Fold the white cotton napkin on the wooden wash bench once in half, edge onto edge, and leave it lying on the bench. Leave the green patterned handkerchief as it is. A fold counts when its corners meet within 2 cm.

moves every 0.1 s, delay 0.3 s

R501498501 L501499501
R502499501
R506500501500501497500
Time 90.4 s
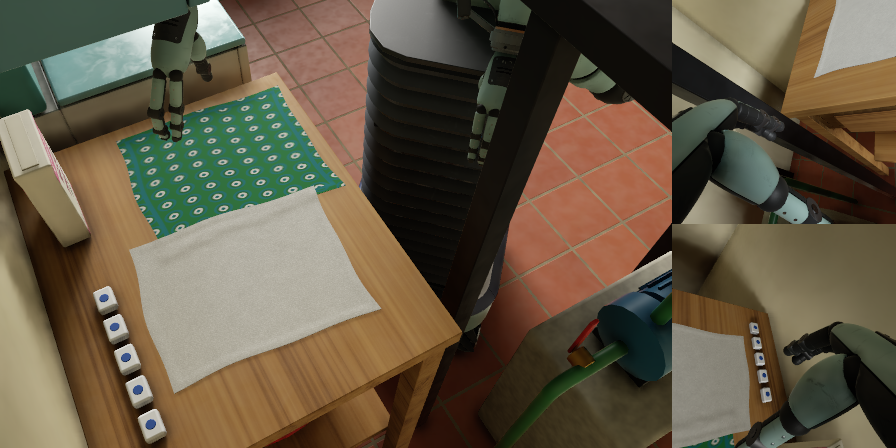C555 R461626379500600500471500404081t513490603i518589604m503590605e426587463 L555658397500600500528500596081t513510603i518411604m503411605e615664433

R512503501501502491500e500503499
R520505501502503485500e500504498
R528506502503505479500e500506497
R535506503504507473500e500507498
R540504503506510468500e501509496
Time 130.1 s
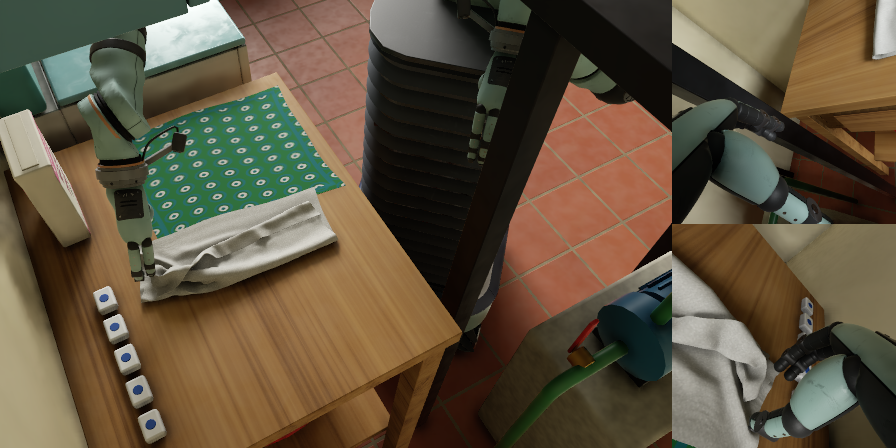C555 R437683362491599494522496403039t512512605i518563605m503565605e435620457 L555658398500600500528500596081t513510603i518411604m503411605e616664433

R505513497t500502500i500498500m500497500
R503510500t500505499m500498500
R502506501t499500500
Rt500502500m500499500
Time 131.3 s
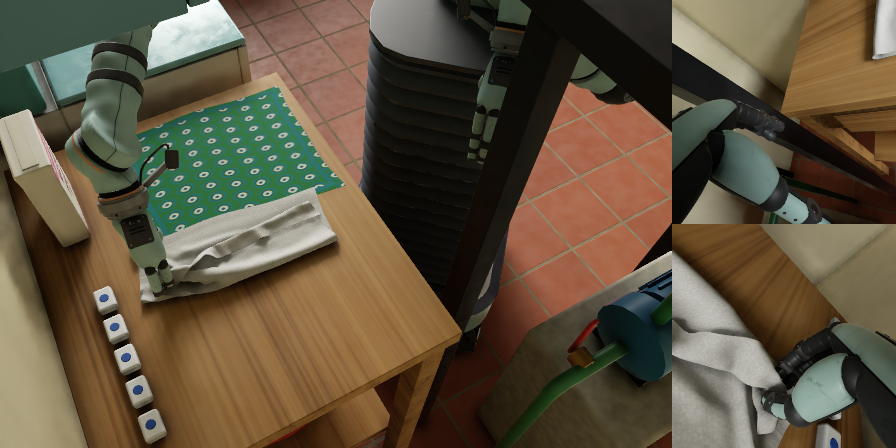C555 R442689357500600500536500407011t513529603i518551604m504554604e440624447 L555658398500600500528500596081t513510603i518411604m503411605e616664433

Rt500504499i500498499m500498500
Rt500508498i500495499m500497500
Rm500497500
Rm500497499
Rt500504499i499497499
Rm500498499
Rm500498500
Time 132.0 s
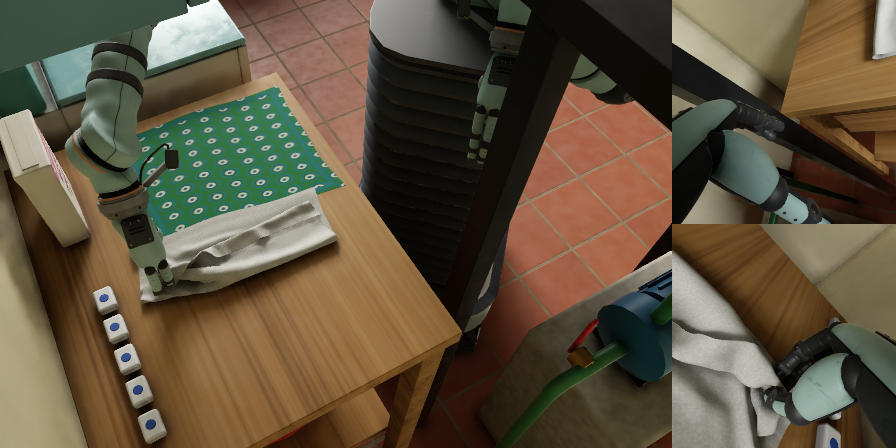C555 R442689357500600500536500407002t513534602i518547604m504551604e440624447 L555658397500600500528500596081t513510603i518411604m503411605e616664433

Ri500497499
Rt501503499
Ri500496499m500499500
hold
Rt501504499m500499500
hold
R502494499i500496499m500499500
R502488497
R504482495t501505499i500495499m500499500
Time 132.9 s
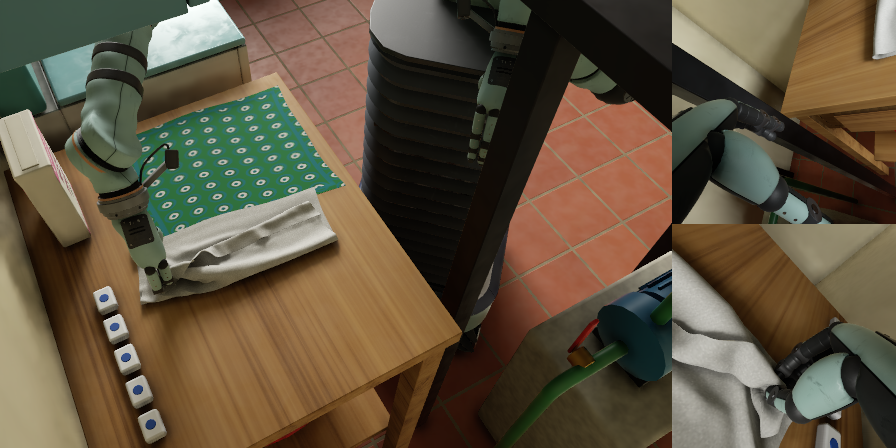C555 R442689357500600500536500407000t513535602i517547604m504547604e440624447 L555658397500600500528500596081t513510603i518411604m503411605e616664433

R506479493
R508476489i500495498m500498500
R510475486t500506498i500494498
R512478482
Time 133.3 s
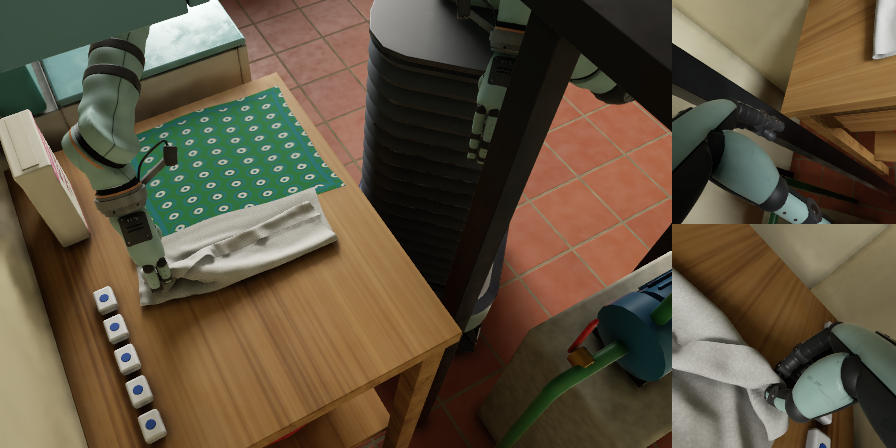C555 R443684355500600500536500407000t513535602i517547604m504547604e439621446 L555658397500600500528500596081t513510603i518411604m503411605e616664433

R515483478m500498499
R516492477t500507498
R516503478i499494498
R513510482
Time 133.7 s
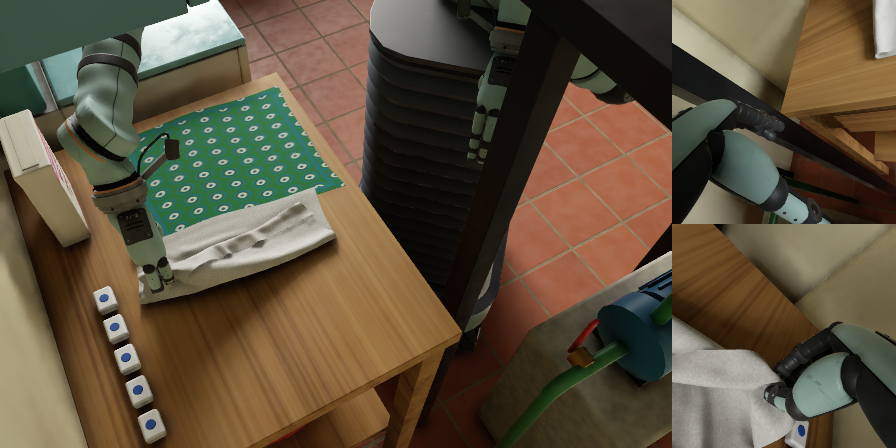C555 R447676349500600500536500407000t513535603i518547605m504546604e439618442 L555658398500600500528500596081t513510603i518411604m503411605e616664433

R510512486i499493497m500498499
R507510490t501507497
R505507494
R503504497
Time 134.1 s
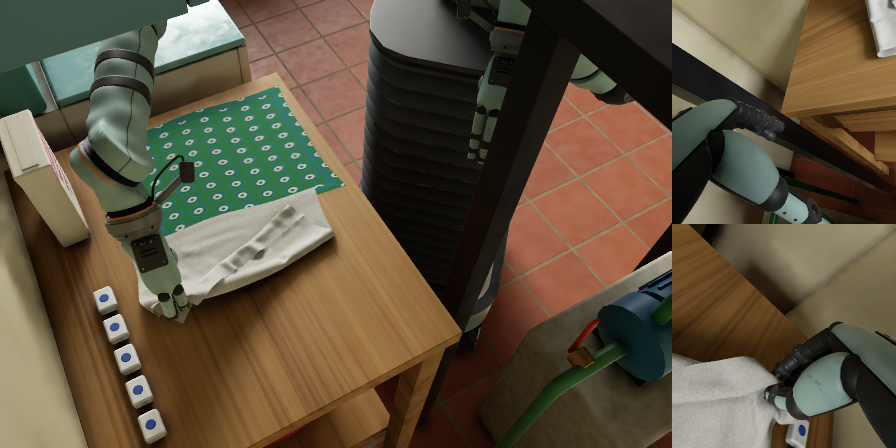C555 R453678339500600500536500407000t513535603i518547605m503546604e447620430 L556658397500600500528500596081t513510603i518411604m503411605e616664433

R502500500i500493498
hold
hold
hold
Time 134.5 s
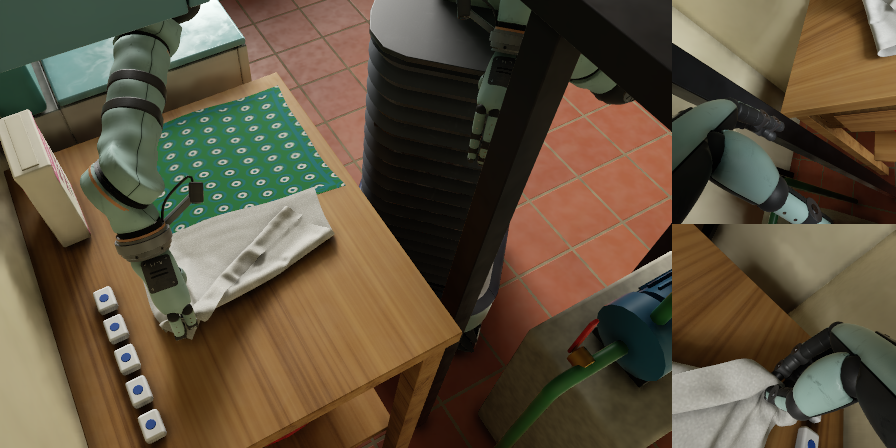C555 R455681336500600500536500407000t513535603i517547605m503546604e449622428 L556658397500600500528500596081t513510603i518411604m503411605e616664433

R496497504
R492495508
R488494512501501500500
R485494516
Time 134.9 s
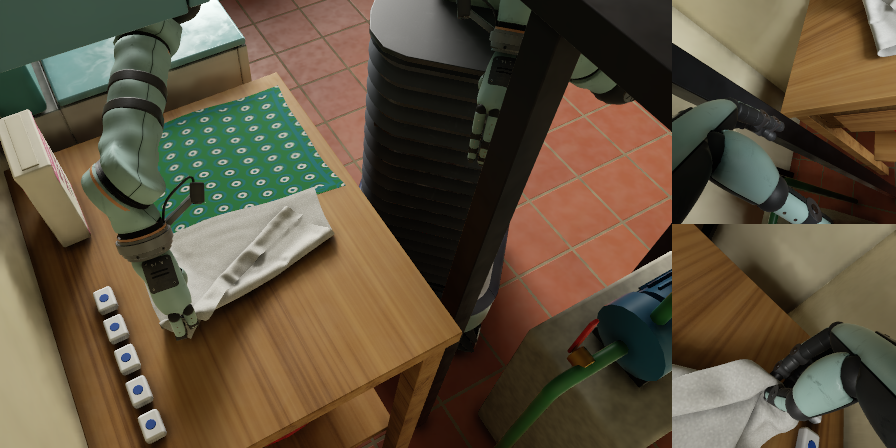C555 R455681336500600500536500407000t513535603i518546605m503545604e449622428 L556658398500600500528500596081t513510603i518411604m503411605e616664433

R484495520501501501500
R484497524
R485501525
R487506525501501500500
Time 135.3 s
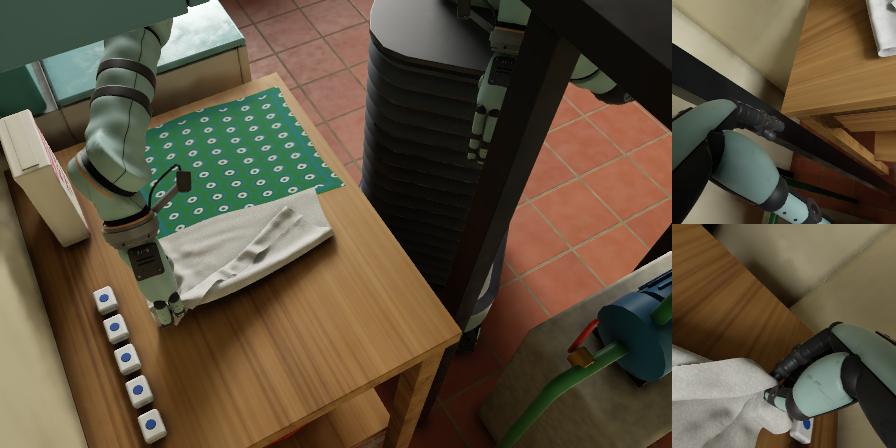C555 R449679341500600501535500406000t513535603i518546605m503545604e445621433 L556658397500600500528500596081t513510603i518411604m503411605e616664433

R490511523
R493515519501501500500
R496516513
R497514510
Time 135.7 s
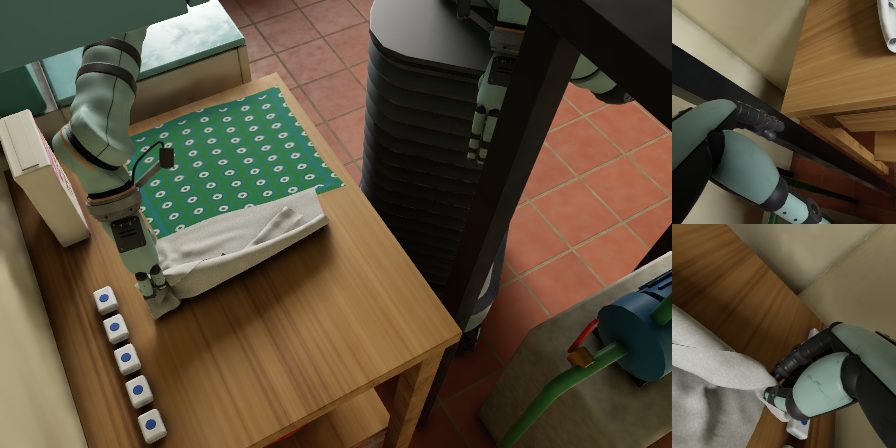C555 R441682353499600502534502406000t513535603i518546605m503545604e439621445 L555658398500600500528500596081t513510603i518411604m503411605e616664433

R499510506501500501500
R500507504
R500503503
R501499502500501500500
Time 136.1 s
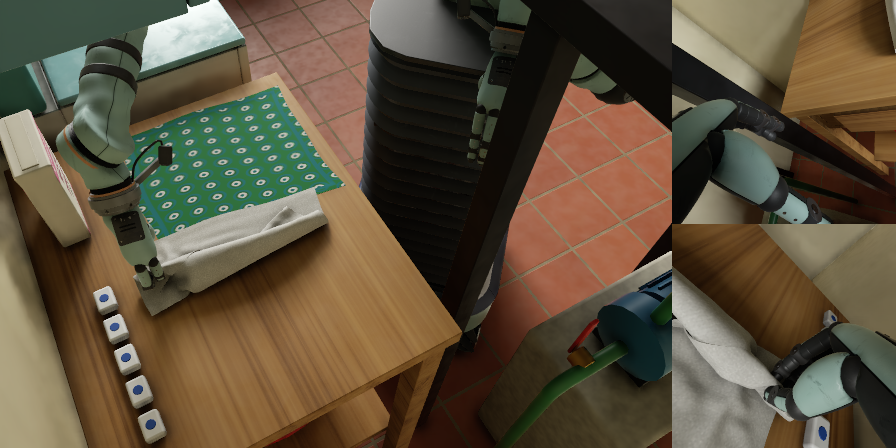C555 R439689358499600503533503406000t513535603i518546605m503545604e439624447 L555658397500600500528500596081t513510603i518411604m503411605e616664433

hold
R501498500
hold
hold
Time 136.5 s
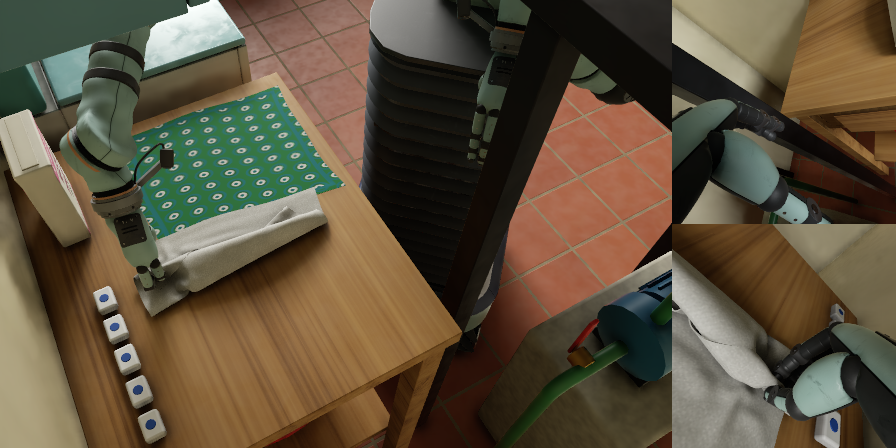C555 R439690359499600503533504406000t513535603i518546605m503545604e440624448 L555658397500600500528500596081t513510603i518411604m503411605e616664433

R501497500
R501496501t500504498i499497498m500501500
R501496501t500494501i499506500m500508501
R501495501t500484502i500514501m500515502
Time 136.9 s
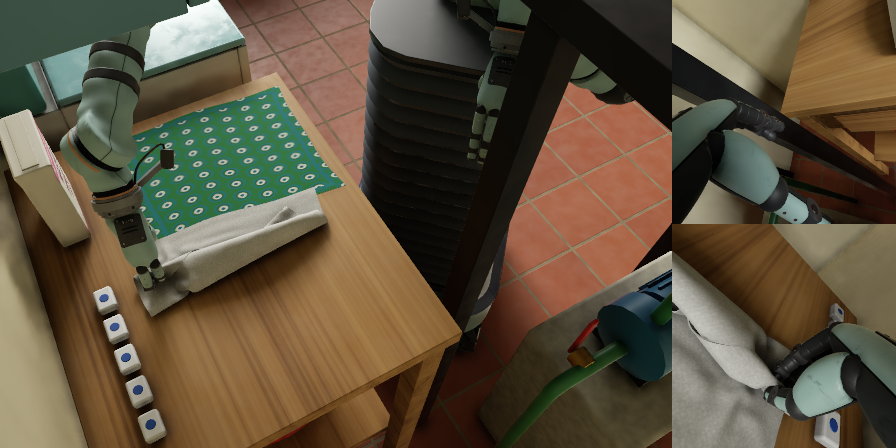C555 R439690359499600504533504406000t513535603i518546605m503545604e440624447 L555658397500600500528500596081t513510603i518411604m503411605e616664433

R502491501t500482502i500516501m500515501
R503486501e494491502
R507480503i500505500e492487504
R514477506
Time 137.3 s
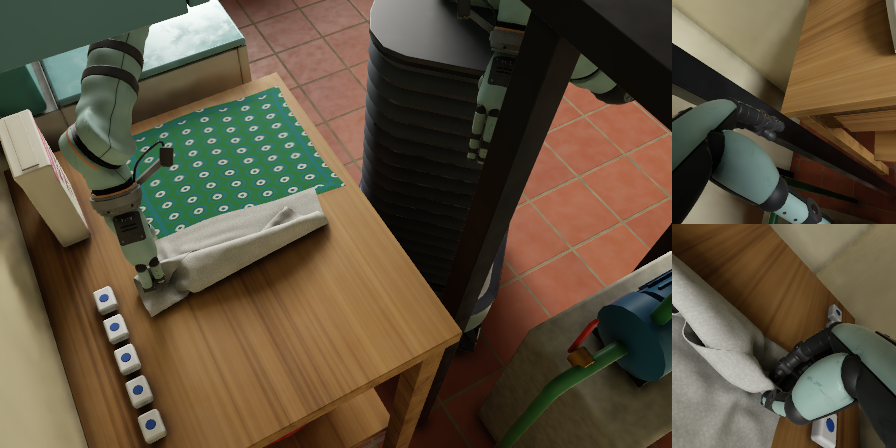C555 R439688359499600503532504405022t513523605i518557606m503558605e439623448 L555658397500600500528500596081t513510603i518411604m503411605e616664433

R523476510500499500500
R532479514499498499500
R540483517499497499500
R544488518499497499500
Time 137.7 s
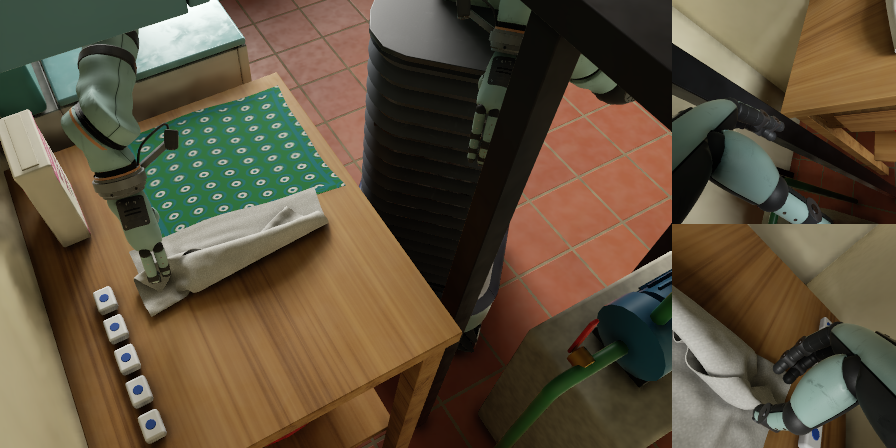C555 R445680361498600503533504406033t513517605i518562606m503562605e435617452 L555658398500600500528500596081t513510603i518411604m503411605e616664432

R546493519500497499500
R547497519500496499500
R547500519499496499500
R546501519499497499500
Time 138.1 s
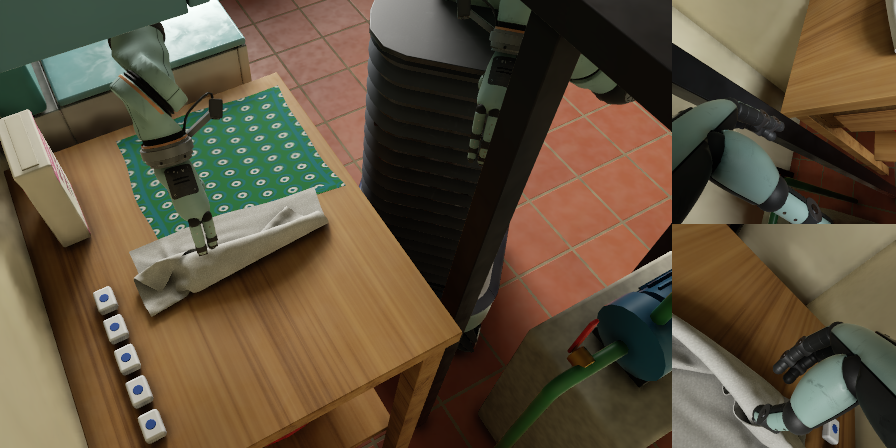C555 R463675369499600502537502407033t513516605i518562606m503562605e433615457 L555658398500600500528500596081t513510603i518411604m503411605e616664432

R544503518500497499500
R540504517
R534504514499498500500
R529503511
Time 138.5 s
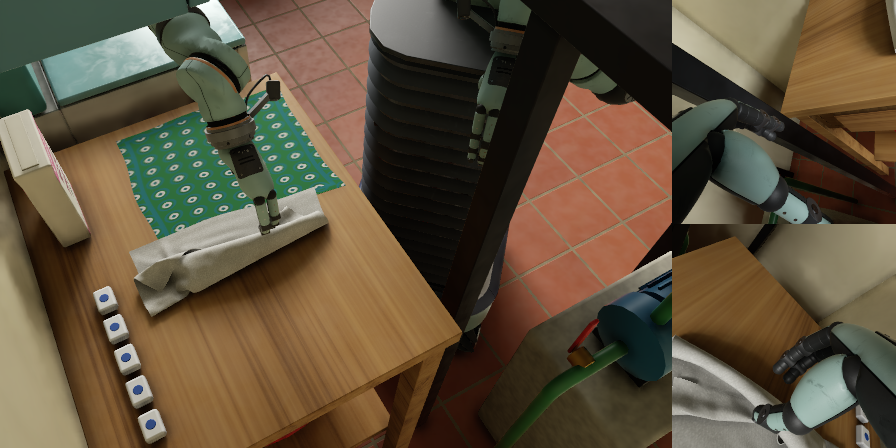C555 R483676377500600501541501409033t513516605i518562606m503562605e434620459 L555658398500600500528500596081t513510603i518411604m503411605e616664432

R521502509
R514501506
R508500503
R503499501
